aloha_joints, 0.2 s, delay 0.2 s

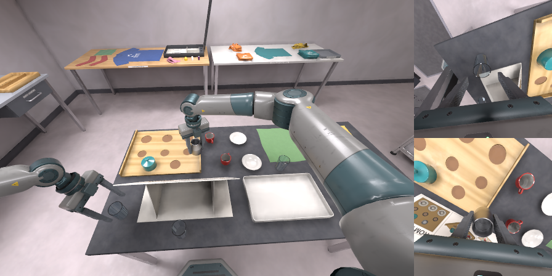R joints 84 9 -99 79 -95 80 -132, 649 17 138, -1 0 -100, 39 -92 0, 55. L joints 83 80 -114 124 -88 53 -63, 396 344 106, -7 -37 -93, 99 -17 0, 89. Torso joints 854. Base. Camera 153 -18 731, 69 -3 -72, -5 -100 -1
[1.449, 1.396, -1.983, 2.163, -1.534, 0.922, -1.093, 0.69, 1.469, 0.153, -1.732, 1.382, -1.650, 1.389, -2.301, 0.43, 0.854, 0.000, 0.000, 0.000]

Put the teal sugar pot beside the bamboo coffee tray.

[1.449, 1.396, -1.983, 2.164, -1.534, 0.922, -1.093, 0.69, 1.413, -0.100, -1.741, 1.103, -1.666, 1.369, -2.346, 0.40, 0.854, 0.000, 0.000, 0.000]
